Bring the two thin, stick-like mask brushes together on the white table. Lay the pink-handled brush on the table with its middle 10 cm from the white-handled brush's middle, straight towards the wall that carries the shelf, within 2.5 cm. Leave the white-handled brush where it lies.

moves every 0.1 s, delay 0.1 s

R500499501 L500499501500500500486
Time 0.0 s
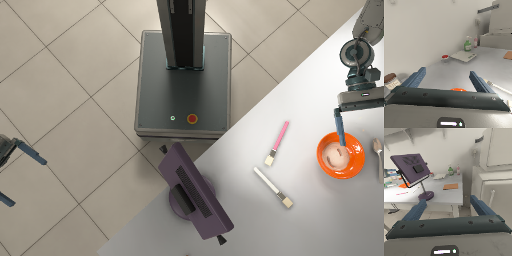C577 R402711263580518443442505419110e367687383 L609710288512518402404526493110e629655416

L497503503501502501500
L493508505503504502473
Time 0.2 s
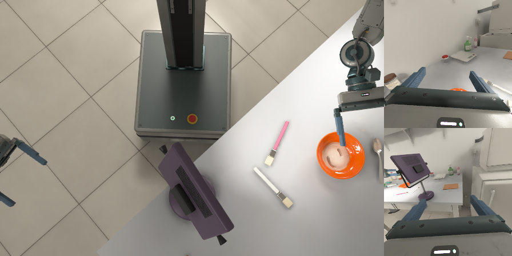C577 R402711263580518443442506419110e367687383 L609710288512518402404526493110e629655416

L488516509506507504500
L483522512509509505483
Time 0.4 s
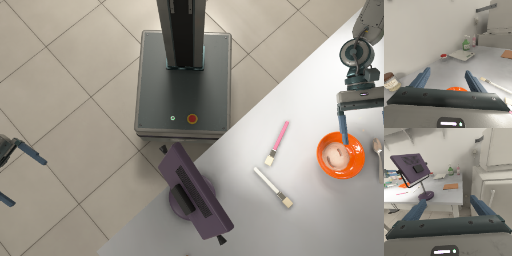C577 R402711263580518443442506419110e367687383 L607712289509520402403525496083e629655416

L478528516511512506500
L474531519513514507486
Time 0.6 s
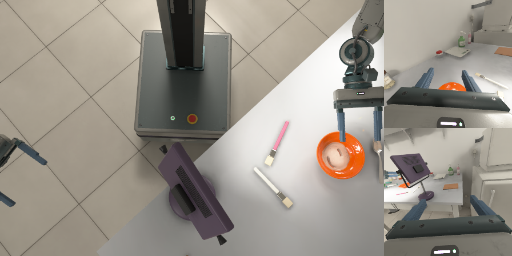C577 R402711263580518443442506419110e367687383 L604716291503525403403522503070e628655417

L471534523515515507500
L469535526516515507486
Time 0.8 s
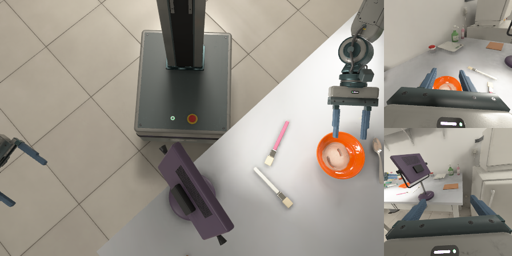C577 R402711263580518443442506419110e367687383 L600722294494532406402518512056e628655418

L468535528516515507500
L466533529517514507500
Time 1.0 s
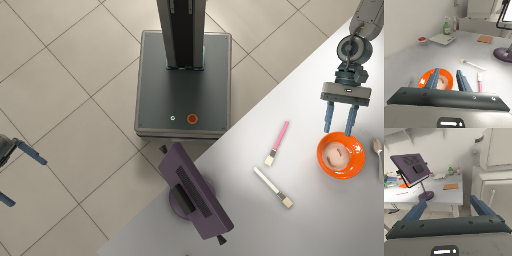C577 R402711263580518443442506419110e367687383 L594728298484541410403512522042e627656419

L465533528518514505500
L463532527518513503500
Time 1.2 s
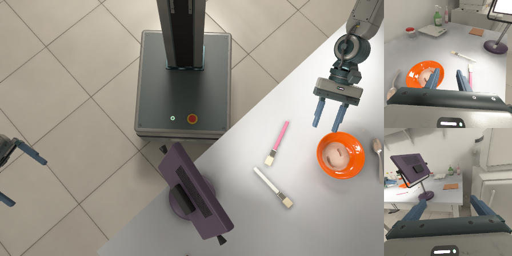C577 R402711263580518443442506419110e367687383 L588734303475548416405505531042e625657421

L462529521517511500500
L464524514515509497500
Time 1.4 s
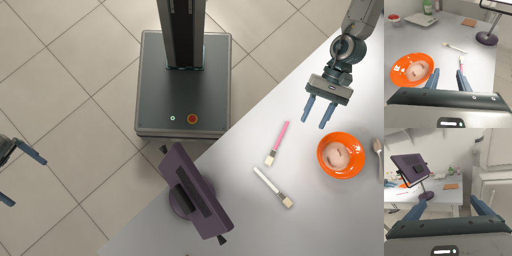C577 R402711263580518443442505419110e367687383 L582740308468556424408500539042e622660423

L469516504512506495500
L476509496508503495500
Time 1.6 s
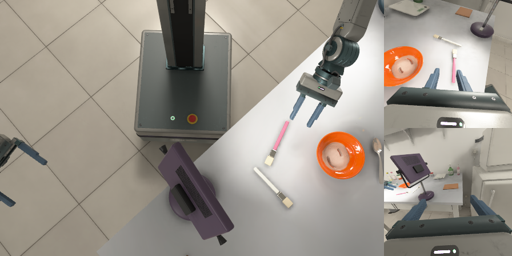C577 R402711263580518443442505419110e367687383 L576744310465563431410498543042e617664424

L484503493504501496500
hold
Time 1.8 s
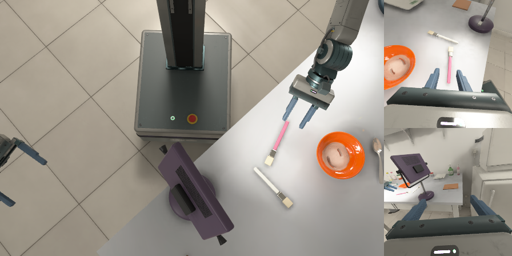C577 R402711263580518443442506419110e367687383 L571746309466567434411499545042e612669425

hold
hold
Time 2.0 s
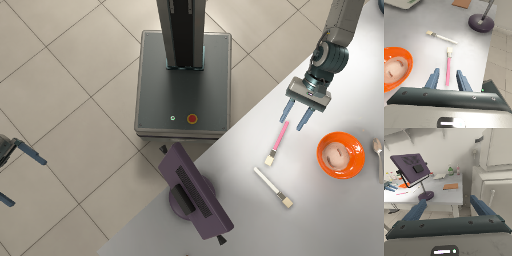C577 R402711263580518443442506419110e367687383 L570746308467568435411500545042e609672424

hold
hold
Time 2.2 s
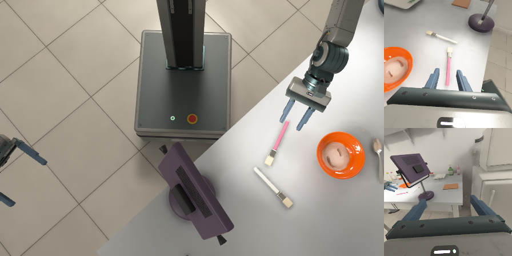C577 R402711263580518443442506419110e367687383 L570746308467568435411500545042e609672424

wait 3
L496501493500500499492
L491504485
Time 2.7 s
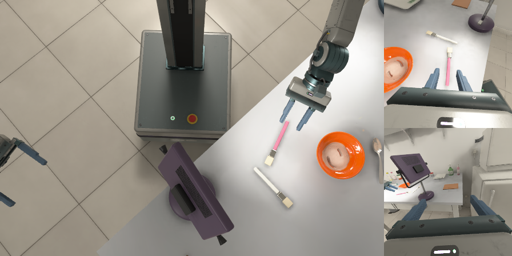C577 R402711263580518443442506419110e367687383 L570746308467568435411500545042e609672424

L486510476
L485515474500501500500
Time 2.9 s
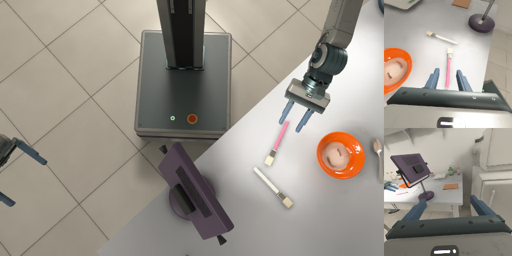C577 R402711263580518443442505419110e367687383 L569746306467568435411500545042e607675423

L486519476
L490521482
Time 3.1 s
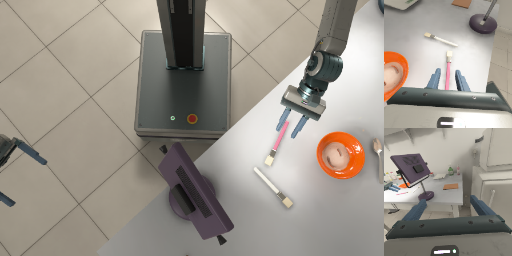C577 R402711263580518443442505419110e367687383 L566749301467568435411500545034e601681421

L494519489
L497514495
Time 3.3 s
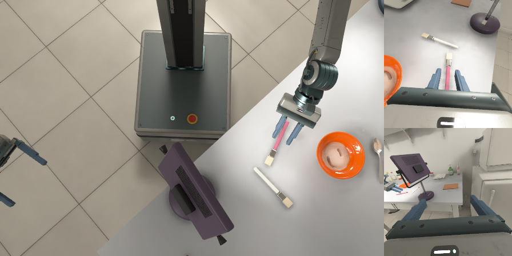C577 R402711263580518443442506419110e367687383 L564752297467568435411500546034e596686418

L499508499
hold
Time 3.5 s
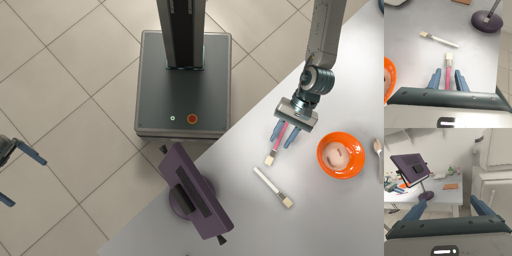C577 R402711263580518443442506419110e367687383 L563756296467568435411500546034e593688416

hold
L500499501500500500466
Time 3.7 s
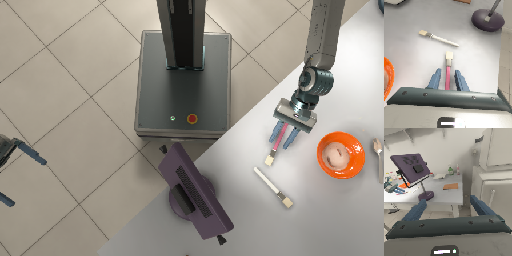C577 R402711263580518443442506419110e367687383 L563757296467568435411500546034e592688416

hold
hold
hold
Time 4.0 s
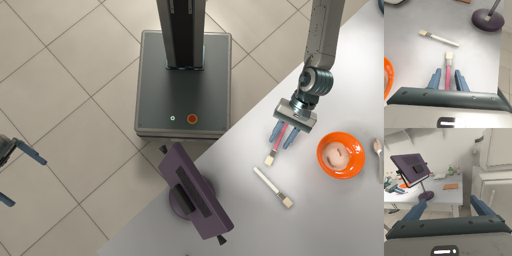C577 R402711263580518443442506419110e367687383 L563757296467568435411500546034e592688416

hold
hold
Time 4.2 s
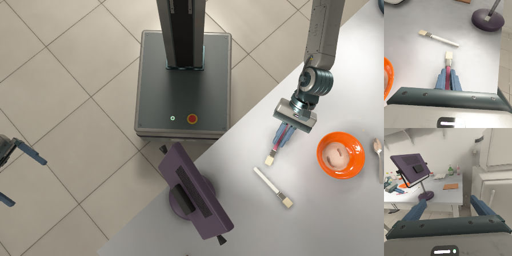C577 R402711263580518443442506419110e367687383 L563757296467568435411500546010e592688416

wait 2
L501493500
L502486498500501500500
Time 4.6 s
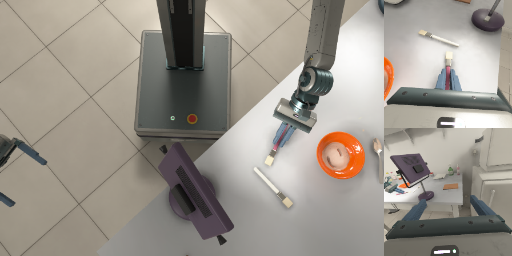C577 R402711263580518443442506419110e367687383 L563757296467568435411500546009e592688416

L505478493499503500500
L508473486499504500500
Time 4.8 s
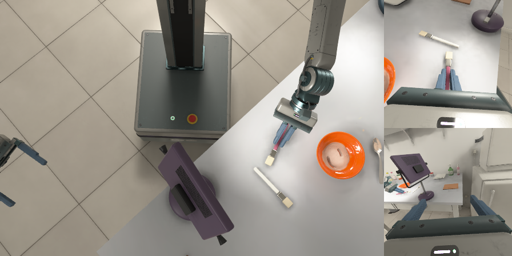C577 R402711263580518443442506419110e367687383 L563755296467568435411500546009e593688416

L512471475499506500500
L516471466500508500500
